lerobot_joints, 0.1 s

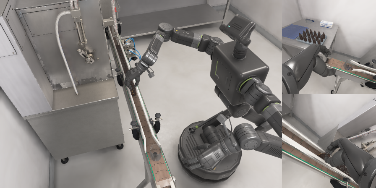R joints 109 33 -96 92 66 -78 60, 598 -145 981, 0 -13 -99, 100 0 0, 13, tips 15 33 124, 24 62 125, 6 62 126, -10 40 66, -21 39 59. L joints 116 90 -84 107 -93 64 -112, 490 429 1101, 37 -53 -76, -82 -57 0, 55, tips 15 -12 125, 24 -81 125, 6 -82 125, -10 -40 66, -21 -39 60. Torso joints 226. Camera 757 784 1884, -15 -68 -72, -97 26 -4
{"right_j1.pos": 109.3, "right_j2.pos": 33.0, "right_j3.pos": -95.5, "right_j4.pos": 92.2, "right_j5.pos": 65.6, "right_j6.pos": -78.1, "right_j7.pos": 59.6, "right_grip.pos": 14, "right_thumb_x.pos": 15.4, "right_thumb_y.pos": 33.2, "right_thumb_z.pos": 124.2, "right_index_x.pos": 23.6, "right_index_y.pos": 62.0, "right_index_z.pos": 125.2, "right_middle_x.pos": 6.1, "right_middle_y.pos": 61.5, "right_middle_z.pos": 125.6, "right_ring_x.pos": -10.0, "right_ring_y.pos": 39.7, "right_ring_z.pos": 66.1, "right_little_x.pos": -21.0, "right_little_y.pos": 38.8, "right_little_z.pos": 59.4, "left_j1.pos": 116.2, "left_j2.pos": 89.6, "left_j3.pos": -83.9, "left_j4.pos": 106.7, "left_j5.pos": -93.4, "left_j6.pos": 63.9, "left_j7.pos": -111.9, "left_grip.pos": 57, "left_thumb_x.pos": 15.3, "left_thumb_y.pos": -11.7, "left_thumb_z.pos": 124.5, "left_index_x.pos": 23.7, "left_index_y.pos": -81.2, "left_index_z.pos": 125.2, "left_middle_x.pos": 6.2, "left_middle_y.pos": -82.1, "left_middle_z.pos": 125.3, "left_ring_x.pos": -9.5, "left_ring_y.pos": -40.2, "left_ring_z.pos": 65.8, "left_little_x.pos": -20.9, "left_little_y.pos": -38.8, "left_little_z.pos": 59.7, "t1.pos": 226.1}

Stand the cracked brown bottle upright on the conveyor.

{"right_j1.pos": 109.3, "right_j2.pos": 33.0, "right_j3.pos": -95.5, "right_j4.pos": 92.2, "right_j5.pos": 65.7, "right_j6.pos": -78.1, "right_j7.pos": 59.6, "right_grip.pos": 0, "right_thumb_x.pos": 17.4, "right_thumb_y.pos": 59.3, "right_thumb_z.pos": 113.2, "right_index_x.pos": 21.6, "right_index_y.pos": 48.0, "right_index_z.pos": 120.2, "right_middle_x.pos": 5.1, "right_middle_y.pos": 47.5, "right_middle_z.pos": 118.6, "right_ring_x.pos": -10.0, "right_ring_y.pos": 40.2, "right_ring_z.pos": 63.8, "right_little_x.pos": -21.0, "right_little_y.pos": 38.8, "right_little_z.pos": 56.4, "left_j1.pos": 116.2, "left_j2.pos": 89.6, "left_j3.pos": -83.9, "left_j4.pos": 106.7, "left_j5.pos": -93.4, "left_j6.pos": 63.9, "left_j7.pos": -111.9, "left_grip.pos": 57, "left_thumb_x.pos": 15.6, "left_thumb_y.pos": -12.0, "left_thumb_z.pos": 124.0, "left_index_x.pos": 23.8, "left_index_y.pos": -81.2, "left_index_z.pos": 125.1, "left_middle_x.pos": 6.3, "left_middle_y.pos": -82.0, "left_middle_z.pos": 125.3, "left_ring_x.pos": -9.6, "left_ring_y.pos": -40.2, "left_ring_z.pos": 65.8, "left_little_x.pos": -20.6, "left_little_y.pos": -38.8, "left_little_z.pos": 59.8, "t1.pos": 226.2}
